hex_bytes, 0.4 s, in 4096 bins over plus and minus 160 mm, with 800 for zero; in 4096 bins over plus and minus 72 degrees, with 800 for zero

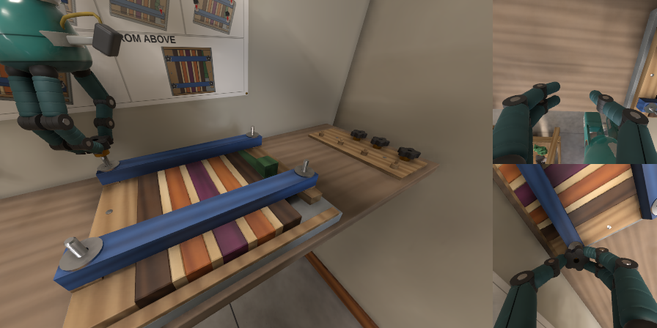R -223 101 223, 0 100 -1, 5 -1 -100, 21, tips 0 -19 145, 12 19 146, -12 19 146. L -351 79 44, 0 100 1, 89 -1 46, 44, tips 0 31 145, 12 -30 147, -12 -30 146. Base. Head -22 33. Camera 211, 0 55 84, 100 0 0

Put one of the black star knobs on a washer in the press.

7FC7FE846800800800F50800800800800800800800800800800800800800800800A6B800800800800800800800800800800800800800800
